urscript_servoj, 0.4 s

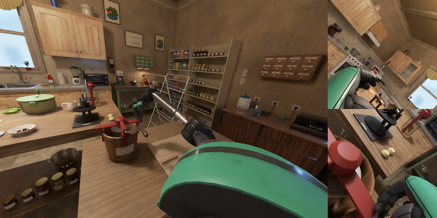R joints 56 67 -26 66 65 -71 -9, 546 -598 1057, 1 -10 -100, 99 -11 2, 12, tips 14 31 124, 23 57 124, 7 60 124, -10 40 64, -21 40 57. L joints 17 -4 13 134 13 -45 67, 529 256 1245, 83 -54 9, -51 -82 -25, 96, tips 15 12 123, 21 -106 124, 4 -106 125, -13 -107 122, -28 -104 102. Torso joints 283. Base. Head -60 18. Camera 75 -80 1386, 45 -82 -35, -86 -50 7
servoj([0.9821, 1.1742, -0.4496, 1.1581, 1.1288, -1.2345, -0.1502]) # right
rq_move(222) # right
set_thumb([0.014, 0.031, 0.124]) # right
set_index([0.023, 0.057, 0.124]) # right
set_middle([0.007, 0.060, 0.124]) # right
set_ring([-0.010, 0.040, 0.064]) # right
set_little([-0.021, 0.040, 0.057]) # right
servoj([0.3047, -0.0779, 0.2227, 2.3401, 0.2300, -0.7798, 1.1633]) # left
rq_move(0) # left
set_thumb([0.015, 0.012, 0.123]) # left
set_index([0.021, -0.106, 0.124]) # left
set_middle([0.004, -0.106, 0.125]) # left
set_ring([-0.013, -0.107, 0.122]) # left
set_little([-0.028, -0.104, 0.102]) # left
set_torso([0.283])
set_base([0.000, 0.000, 0.0000])
set_head([-1.0484, 0.3198])

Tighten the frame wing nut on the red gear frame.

servoj([1.0089, 1.1042, -0.5025, 1.2504, 0.6661, -1.4498, 0.9140]) # right
rq_move(255) # right
set_thumb([0.017, 0.047, 0.119]) # right
set_index([0.022, 0.053, 0.123]) # right
set_middle([0.006, 0.053, 0.122]) # right
set_ring([-0.010, 0.040, 0.059]) # right
set_little([-0.020, 0.041, 0.054]) # right
servoj([0.3071, -0.0797, 0.2198, 2.3383, 0.2261, -0.7801, 1.1631]) # left
set_base([0.000, 0.000, 0.0008])
set_head([-1.0461, 0.3201])
